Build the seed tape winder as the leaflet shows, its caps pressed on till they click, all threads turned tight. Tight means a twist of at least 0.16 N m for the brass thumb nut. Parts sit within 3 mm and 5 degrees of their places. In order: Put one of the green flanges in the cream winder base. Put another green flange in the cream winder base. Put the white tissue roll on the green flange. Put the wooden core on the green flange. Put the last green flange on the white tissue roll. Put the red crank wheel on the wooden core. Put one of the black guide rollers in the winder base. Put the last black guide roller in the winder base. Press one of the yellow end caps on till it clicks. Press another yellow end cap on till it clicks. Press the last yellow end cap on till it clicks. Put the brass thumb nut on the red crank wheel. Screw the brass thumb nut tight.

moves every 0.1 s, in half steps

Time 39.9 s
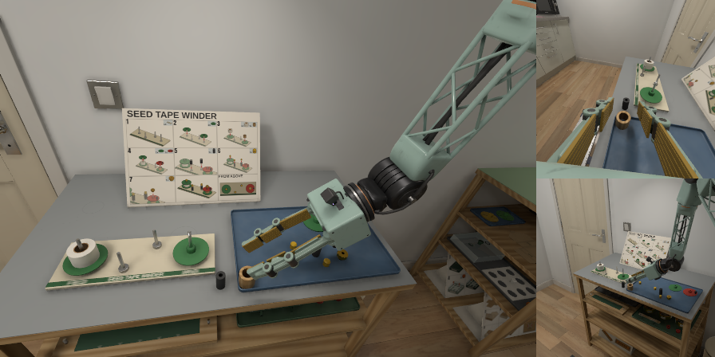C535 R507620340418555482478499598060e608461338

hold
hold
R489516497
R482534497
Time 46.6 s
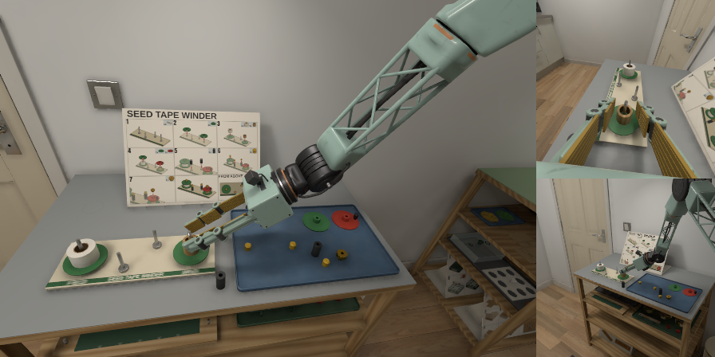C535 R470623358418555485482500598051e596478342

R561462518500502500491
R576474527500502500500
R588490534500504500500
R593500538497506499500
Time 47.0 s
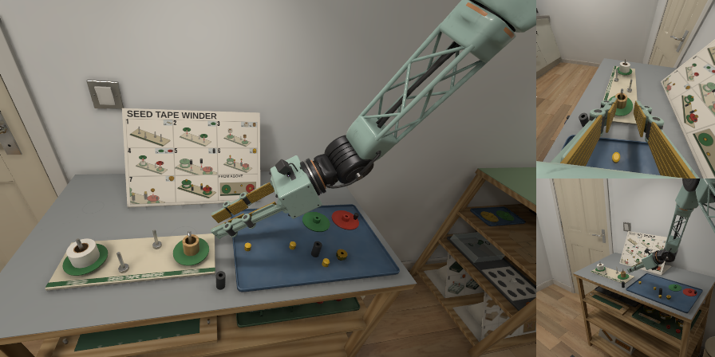C535 R488618364417555489486499599042e605469345

R597502541497506499500
R597502541500504500500
R596502539500504500500
R596504539499506498500
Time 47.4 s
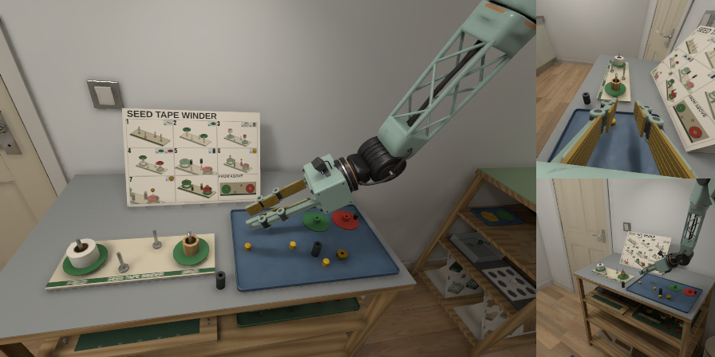C535 R508618373416554493491499600042e614464352

R597504541499506498500
R598506540499504498500
R597508541499504498500
R597508541499506498500
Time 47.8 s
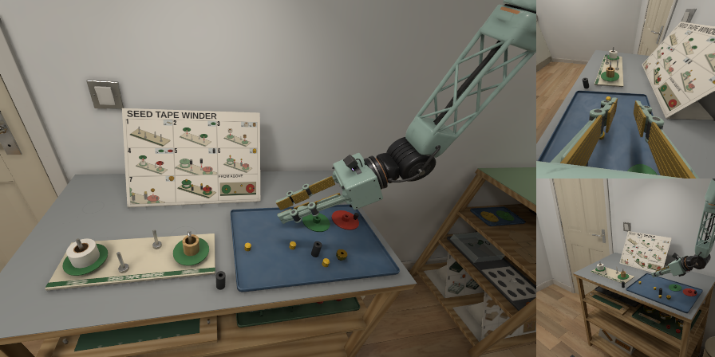C535 R529619382416554497496499600042e624461361

R596508539497506499500
R597508541497504499500
R595510542500506500500
R591508540500506500500
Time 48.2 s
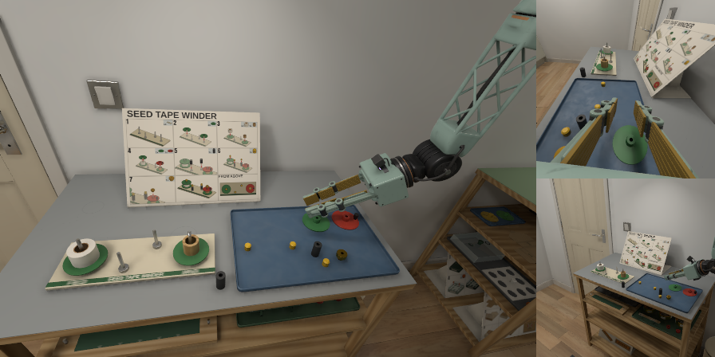C535 R550621391416554501501500600042e636460371

R583510535499504498500
R562512527499502498500
R538516516499502498500
R517512508
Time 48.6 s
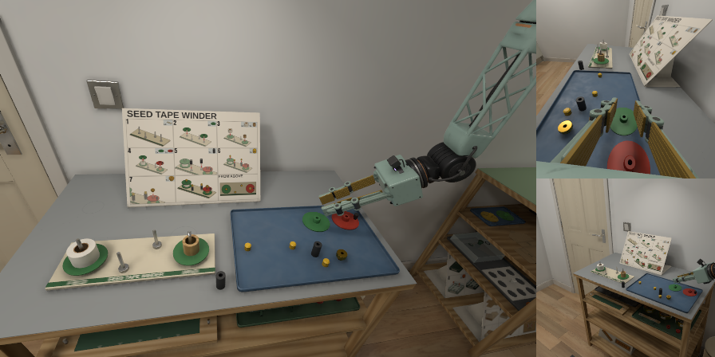C535 R562623396416554502503500600042e644461379

hold
hold
hold
R490516499
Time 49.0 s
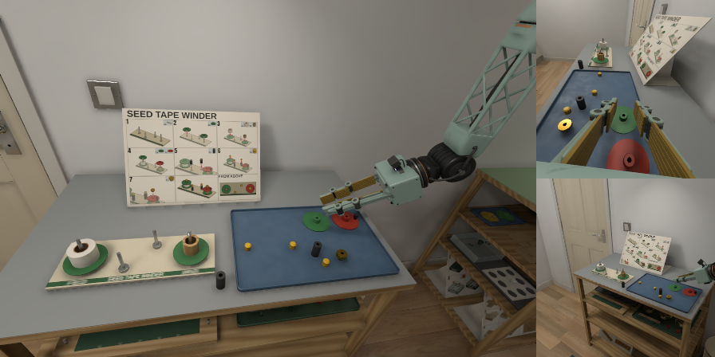C535 R562623396416554502503500600042e644461380

R481532500
R477546501
R481546500
R490540499
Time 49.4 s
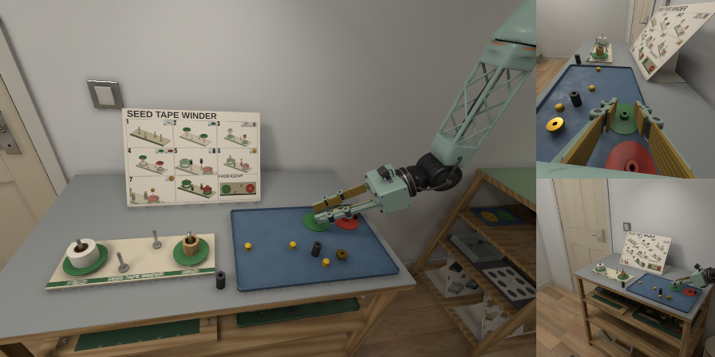C535 R557633396416554502503501600042e638469383

R497528499
R502514499
hold
hold
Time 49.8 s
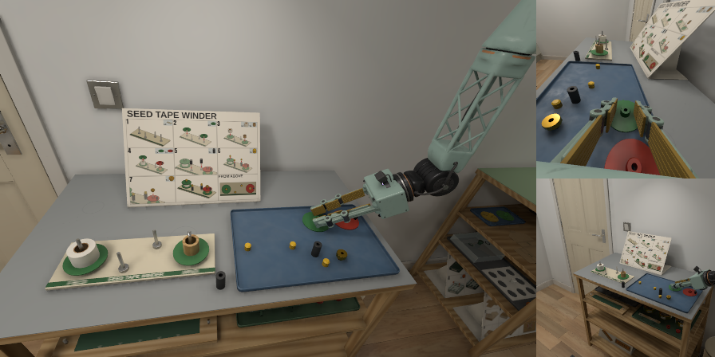C535 R558636396416554502503500600042e636473385

R500498500500500500460
R500500500500500500460
R500500500500500500460
R500500500500500500465
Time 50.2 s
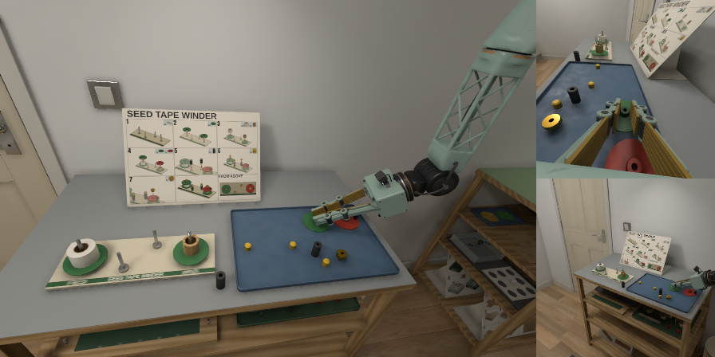C535 R558636396416554502503500600023e636472385

hold
hold
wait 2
R488484496
R471468492
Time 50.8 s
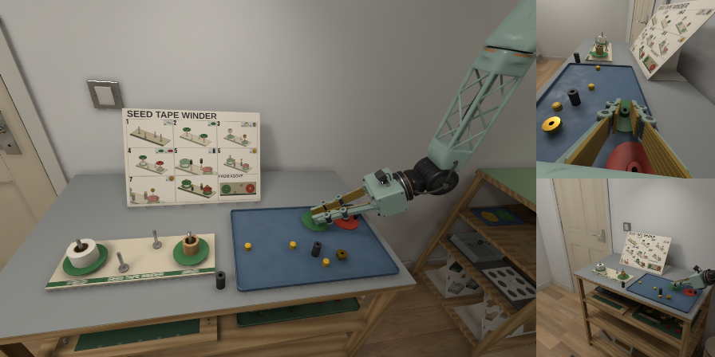C535 R556634395416554502503501600022e636472384

R443462481502498499500
R417466474502496499500
R402468467
R402466468500498500500
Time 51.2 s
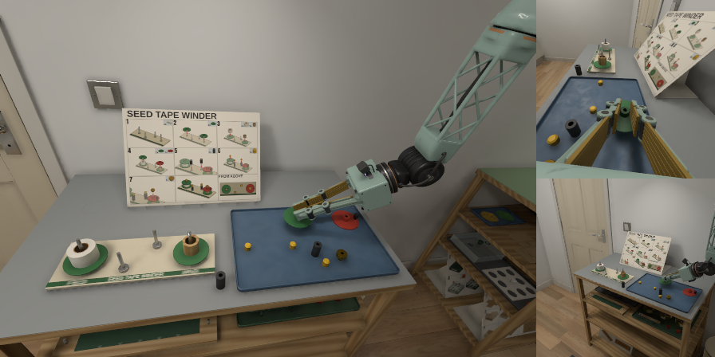C535 R538626389416555500500500600022e629466372

R402468467501498502500
R400468466501496502500
R400468466501496502500
R402466468501496502500
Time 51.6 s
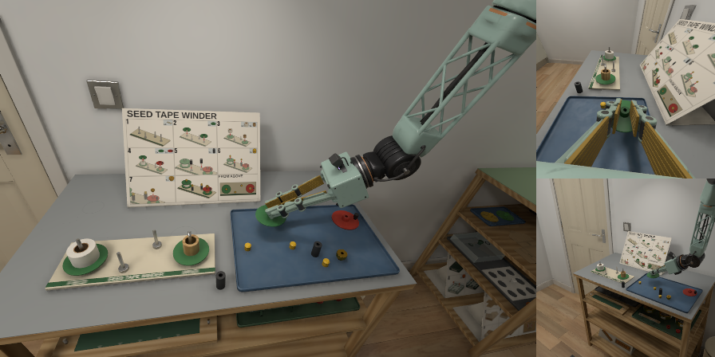C535 R516619382416555497497500600022e621463360

R400468469
R399468467501498502500
R399470467501498502500
R399472467501496502500
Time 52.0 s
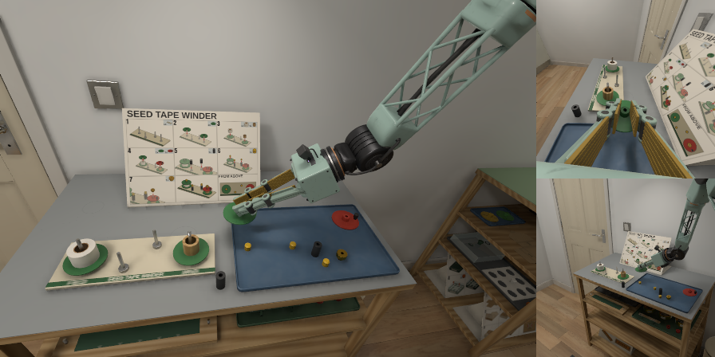C535 R494612375417555495494500600022e613463349

R399476467501496502500
R399482467
R399488467500498504500
R396494466500496504500
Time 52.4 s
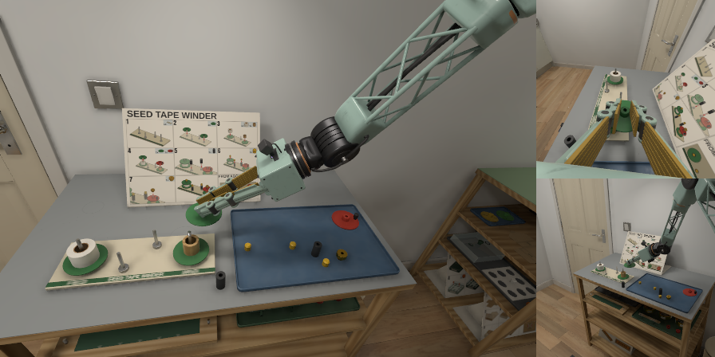C535 R472609368417555492491500600022e605467342

R396498466501496502500
R395498465501498502500
R396500466502498503500
R394500467500498504500
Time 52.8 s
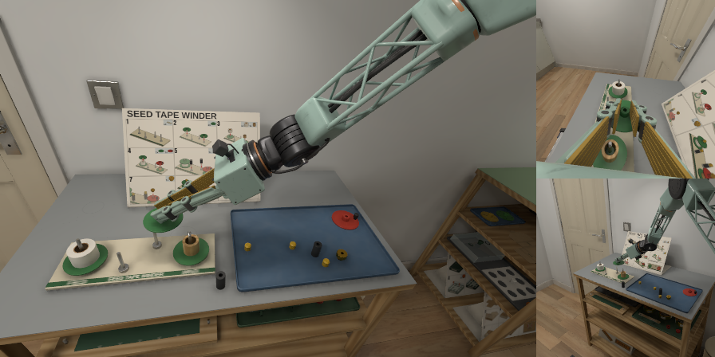C535 R449609360417555489487500599022e595475336

R394502467500498504500
R396502466500498504500
R396500466500498504500
R396500466500496504500
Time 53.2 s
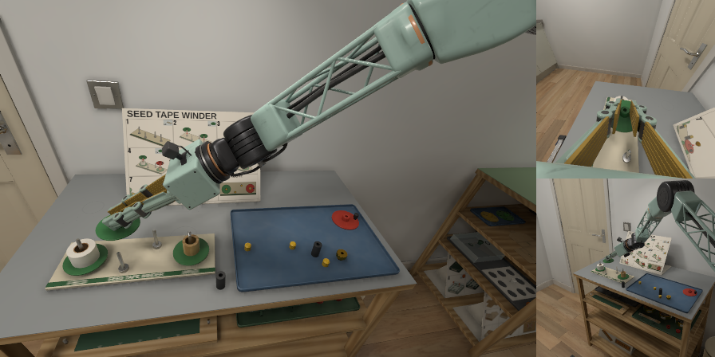C535 R426609352418556487484500599022e585488331

R403504469
R412508473500498504500
R436514481
R460520490
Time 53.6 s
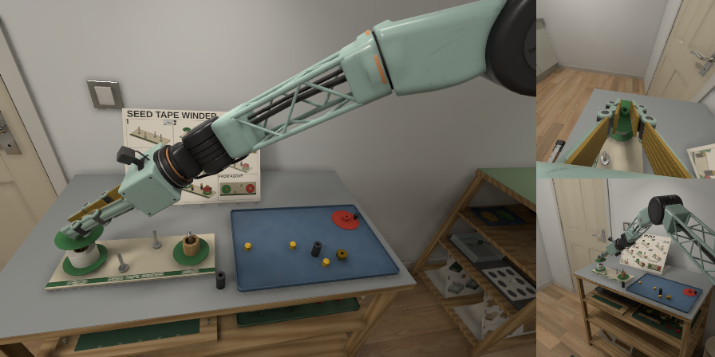C535 R410611347418556485482500598022e576502328

R482516497
hold
hold
hold
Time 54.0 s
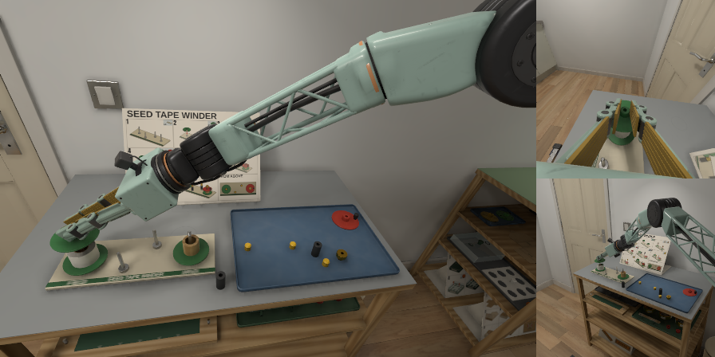C535 R409612347417554486483500598022e575505327

R500502500
hold
R500502500
R498506501500498500500
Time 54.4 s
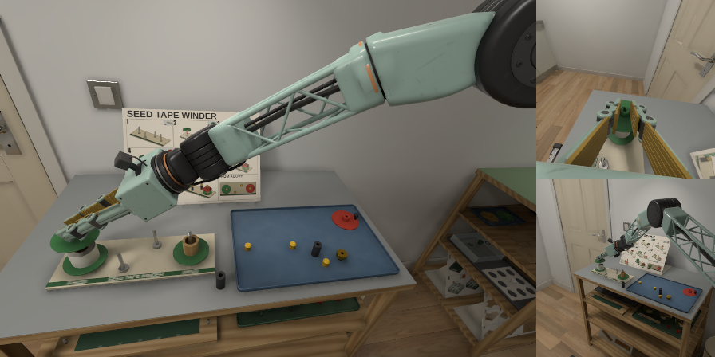C535 R409613347417554485483500598022e575505327

R498510501
R498512501
R500510500
R500510500
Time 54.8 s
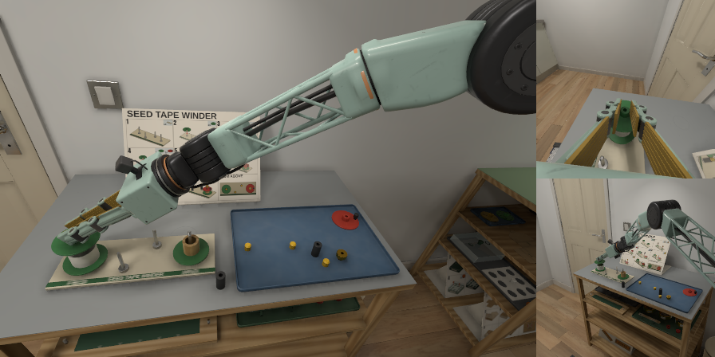C535 R408615347417554485482500598022e574507328

R500510500
R498510501
R500510500
R500510500
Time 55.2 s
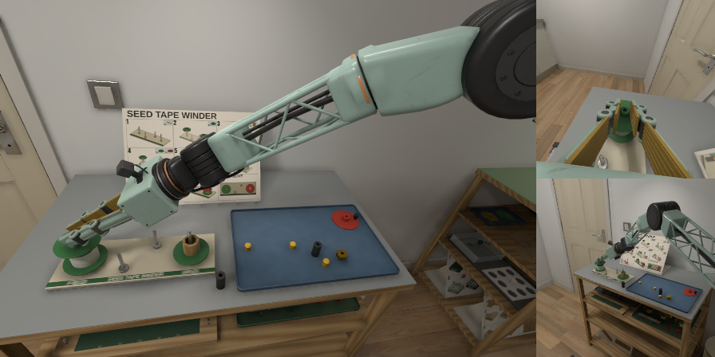C535 R408617347417554485482500598022e573509328

R500510500
R500510500
R500510500
R500512500
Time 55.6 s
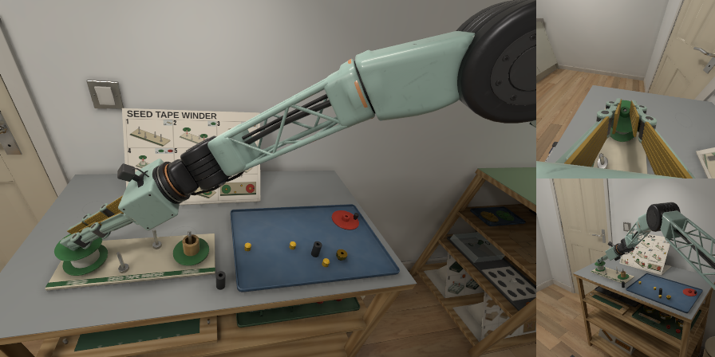C535 R408620347417554485482500598022e573510328

R500512500
R500510500
R500508500500500500512
hold
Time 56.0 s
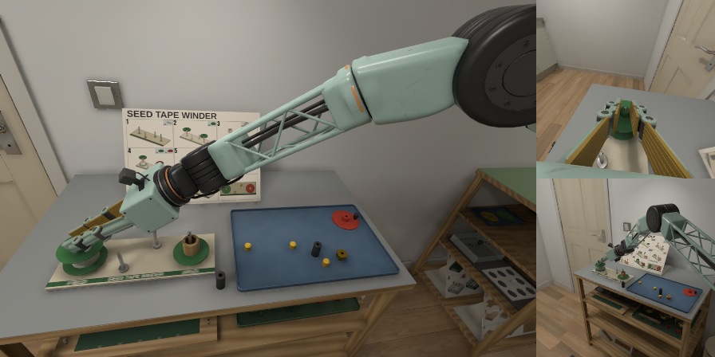C535 R408622347417554485482500598023e572511329

hold
R500500500
hold
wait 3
R518488505
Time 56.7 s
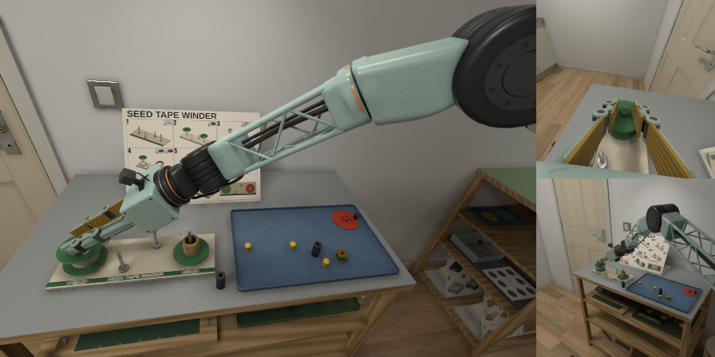C535 R408622347417554485482500598034e572512329

R540476510500500500510
R569470520
R590476526499502498500
R604480529
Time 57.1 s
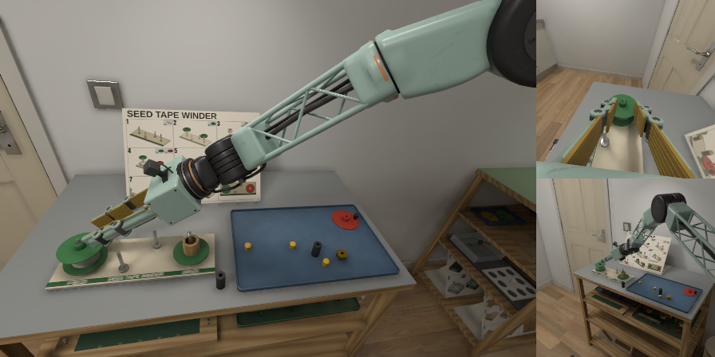C535 R422616351416553486484500599044e579498331

R607480527
R606484530500498496500
R608482529498498494500
R608486529498500494500
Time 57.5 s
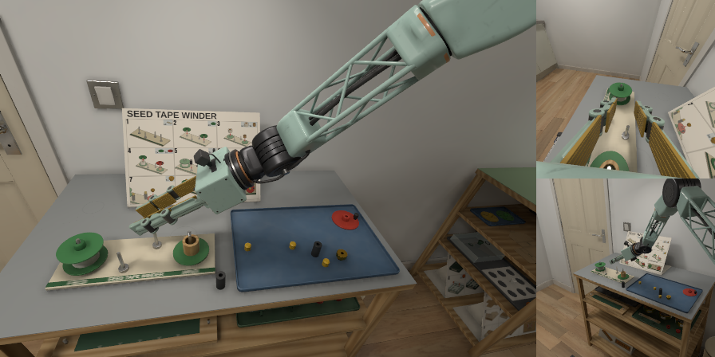C535 R445612358416553488485499599044e590482336

R608490529
R606494530
R607496532
R609500531498498494500
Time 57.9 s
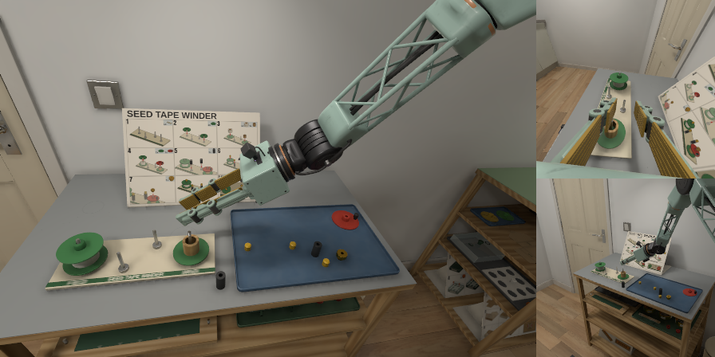C535 R468610365416554489486499599044e602470341

R609502531498500494500
R606502530
R607502532498500497500
R607502532
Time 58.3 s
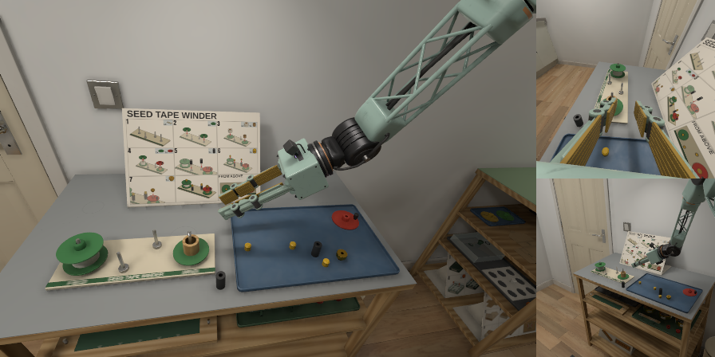C535 R491610373417555491488499599044e613462348

R608502529
R607504532498498497500
R607502532498500497500
R607502532
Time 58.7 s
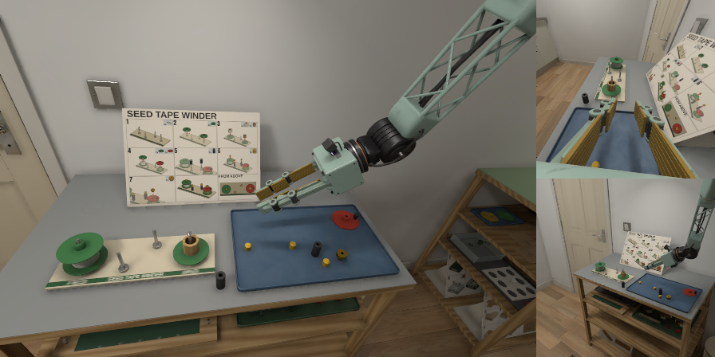C535 R515610380417555491489500599044e624456355

R608502533500500496500
R608504533
R607506532
R606512533498500497500
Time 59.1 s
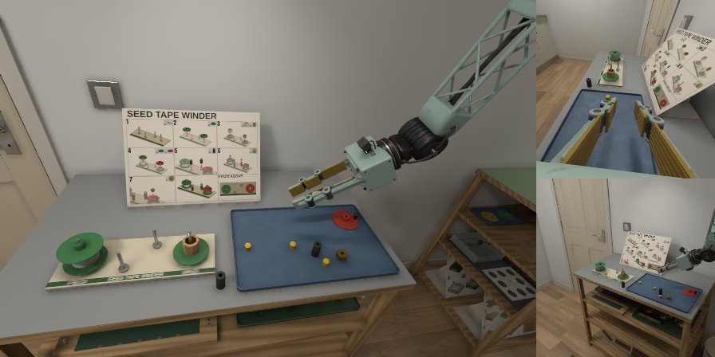C535 R538610387417556493490499600044e637452363

R606516530
R606522530
R606526533498500497500
R605528531
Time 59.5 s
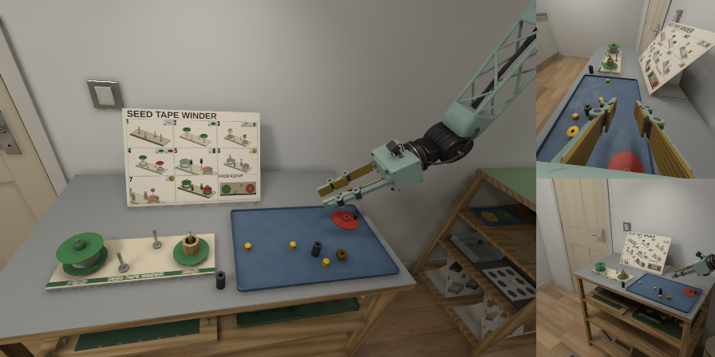C535 R561614394418556493492500600044e649453374

R605530531
R600530531499500498500
R594528526
R571526519
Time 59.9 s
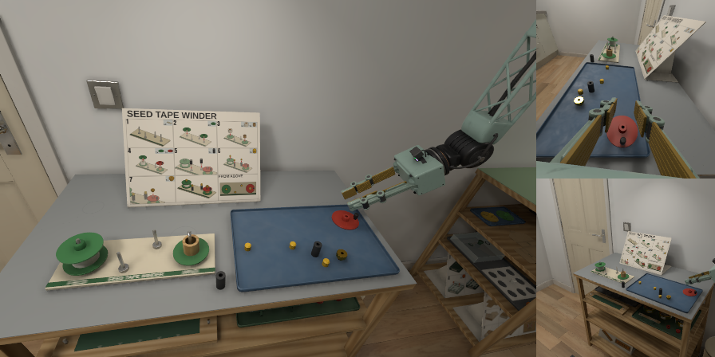C535 R583620401418556494493499600044e662456386

R544524513498500497500
R519516504
R506506501
hold
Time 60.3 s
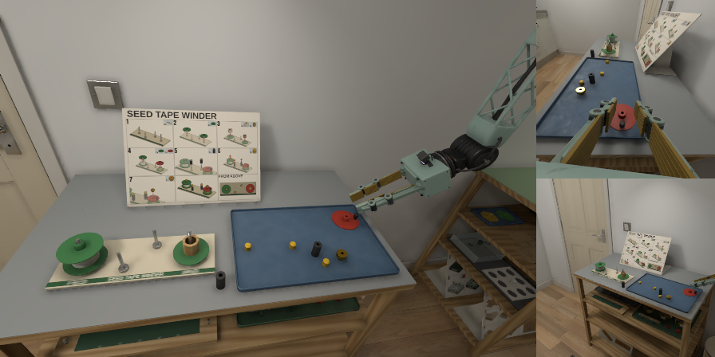C535 R589623402418557494493500600044e666458390

R500500500
R499502498
R485514495
R473530491502500499500
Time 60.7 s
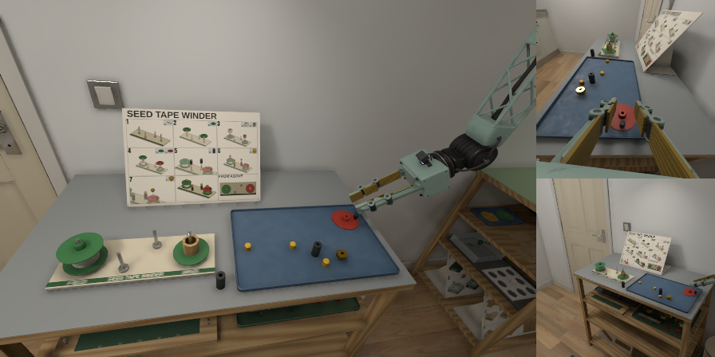C535 R587624402418557494492500600044e665459390

R471542492
R481544496
R489540497
R497532499
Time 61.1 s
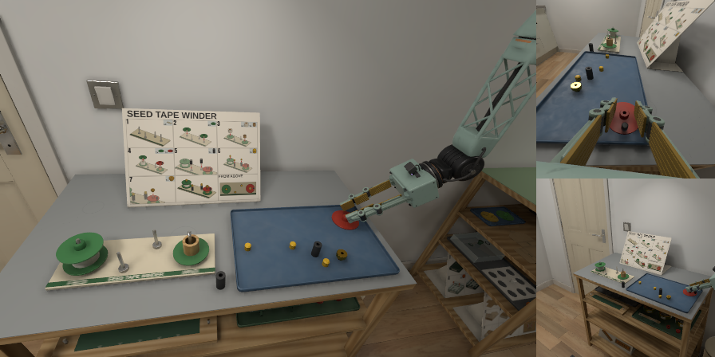C535 R583633401419558494492500600044e658467394

R502518499
hold
hold
R500500500499500498460
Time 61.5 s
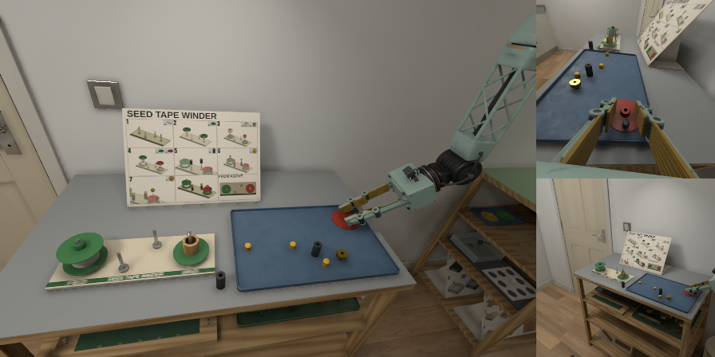C535 R583636401419558494492500600044e657469396

R500500500500500500460
R500500500500500500460
hold
R500500500500500500465
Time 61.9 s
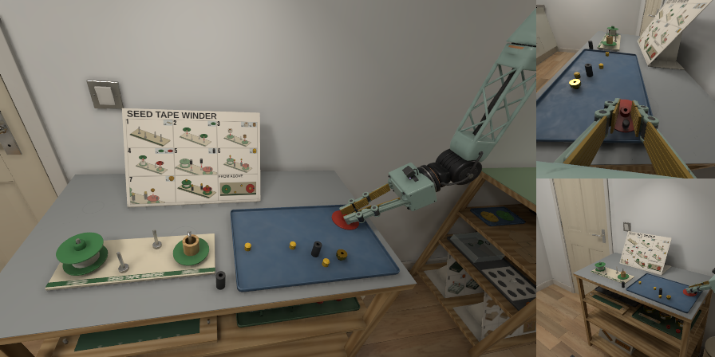C535 R583636401419558494492500600023e657469396

hold
hold
hold
R488484496
R470468490
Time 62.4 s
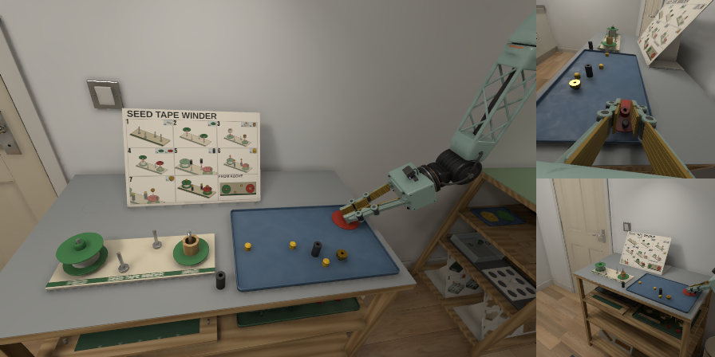C535 R582635400418557494493500600022e657468395

R442464480
R417468470
R400472461
R399470460
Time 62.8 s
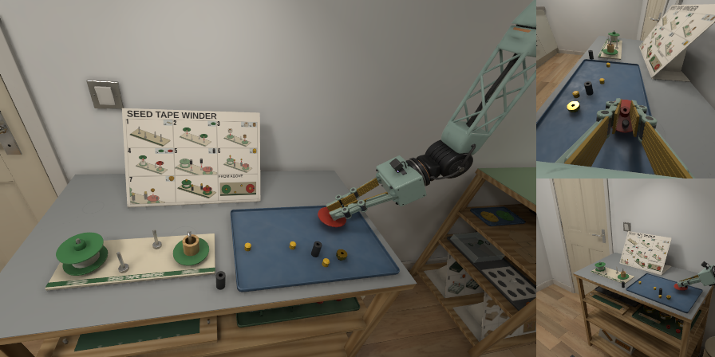C535 R566628394419558493492500600022e646462382

R398470462501500502500
R398472462
R398472462501500502500
R400472461
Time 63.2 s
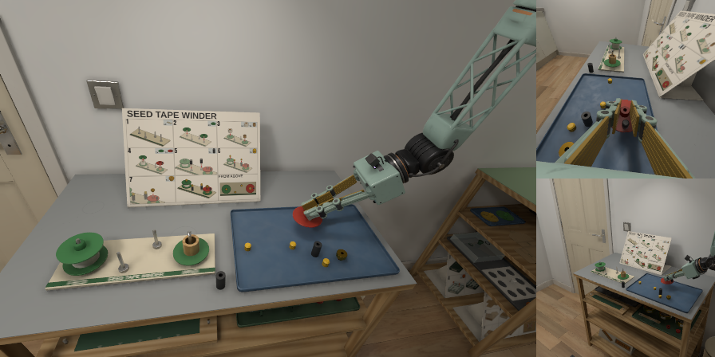C535 R544622386419559493491500600022e634458368

R400472461501500502500
R398472462
R397472461
R397472461
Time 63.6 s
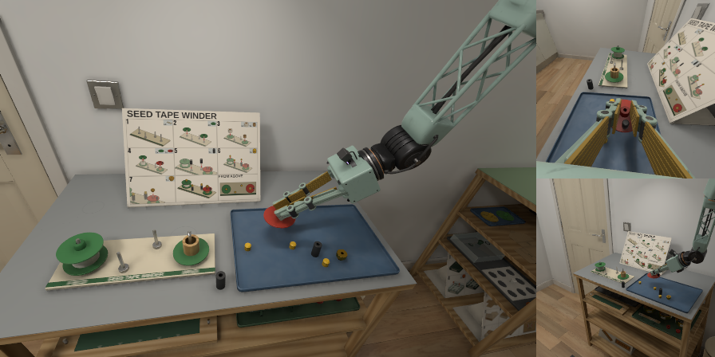C535 R521616378420559492491501600022e625457356

R398472462
R398474462
R397478461
R396484462502500503500
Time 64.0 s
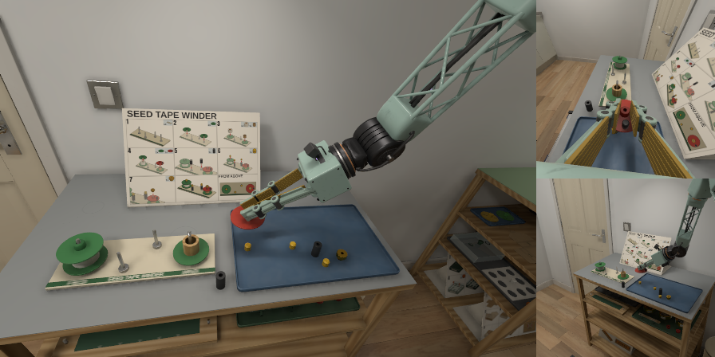C535 R499610369420559492491501600022e616457345

R396488462
R398494462
R404500464
R414508469499500503500
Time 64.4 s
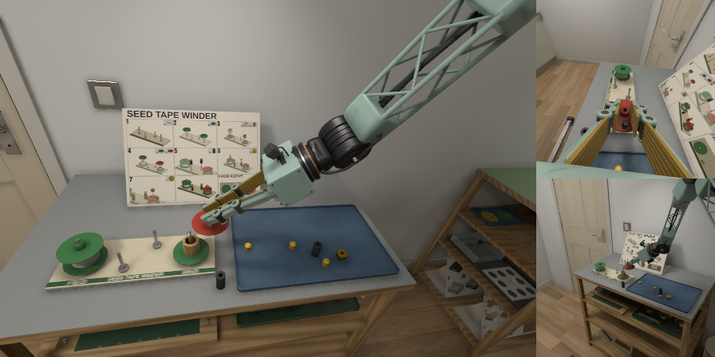C535 R477609361420559492490500599022e606463337

R438516477
R462520488
R484512493
hold
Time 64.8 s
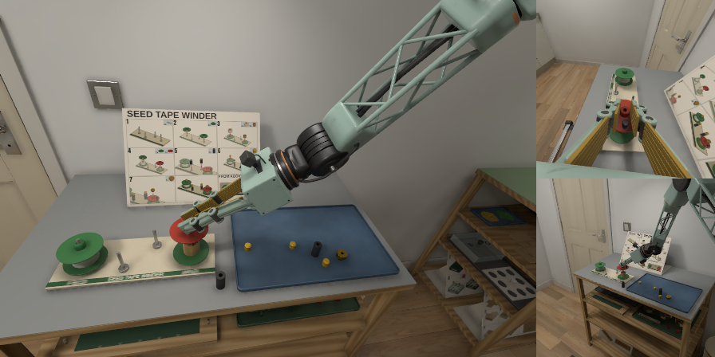C535 R467612357419558492490500599022e600468335

hold
R501502502
hold
hold
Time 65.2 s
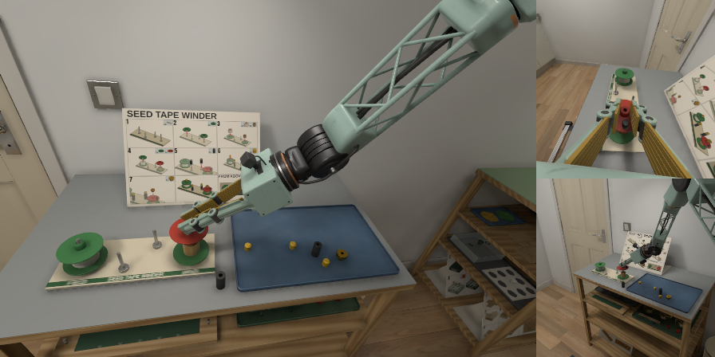C535 R468612357419558492490500599022e600468335

R500502500
R500506500
R500510500
R500510500
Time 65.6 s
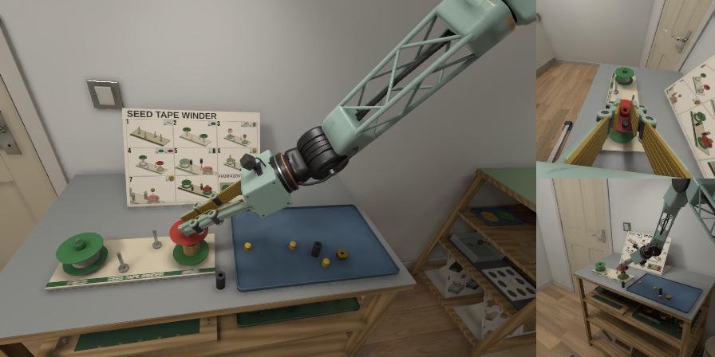C535 R468614357419558492490500599022e599469335

R500512500
R501512502
R500512500
R500510500
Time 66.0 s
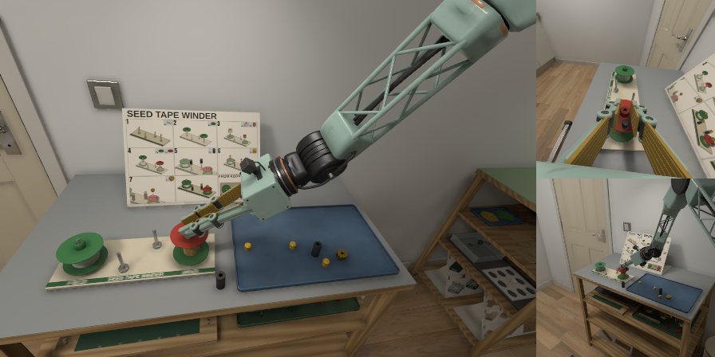C535 R468616357419558492490500599022e598471335

R500510500
R500510500
R500510500
R500510500
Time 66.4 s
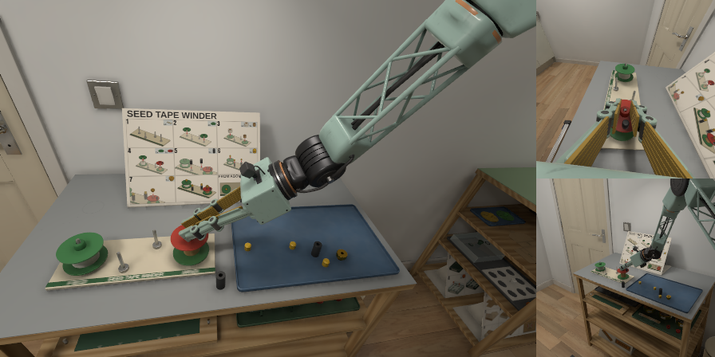C535 R468619357419558492490500599022e597472336

R500510500
R500510500
R500510500
R500510500
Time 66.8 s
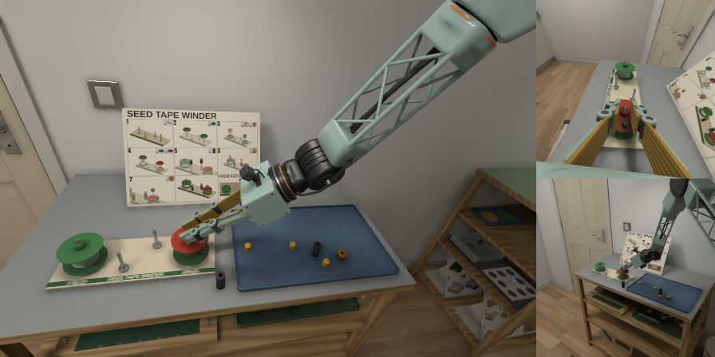C535 R468621357419558492490500599022e596474336

R500510500500500500513
hold
hold
hold
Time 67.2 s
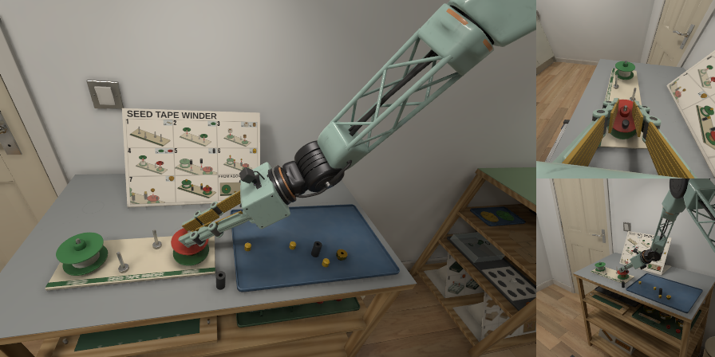C535 R468622357419558492490500599036e596475337

hold
hold
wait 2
R511486498
R525472494501498502506
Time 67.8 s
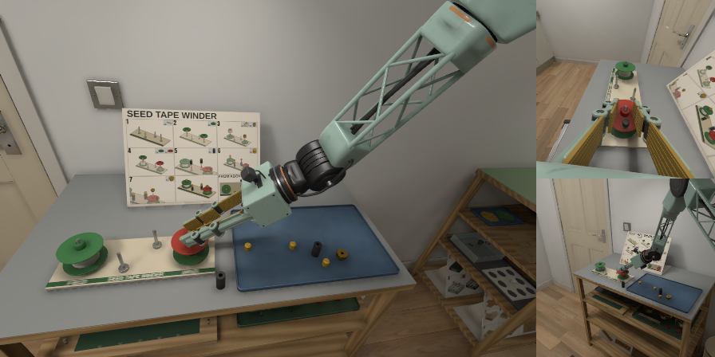C535 R469620357419558492490500599036e597474336

R543460482501494502500
R554464466499490503500
R564478448498486504500
R568498438498482504500
